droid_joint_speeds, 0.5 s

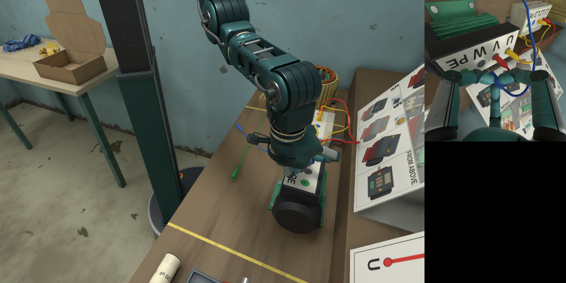R joints 78 40 49 5 -90 -99, 287 -458 958, 66 25 -71, 67 24 70, 10, tips 0 -12 135, 13 7 135, -12 7 135. Torso joints 813. Base. Camera 14 -813 1355, 9 75 -65, 99 -16 -5

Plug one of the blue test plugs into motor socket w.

[0.00, 0.01, -0.03, 0.00, 0.02, -0.01, 1.00, 0.000, 0.000, 0.000, 0.000, 0.000, 0.000, 0.000, 0.000, 0.000, 0.000, 0.000, 0.000, 0.000]
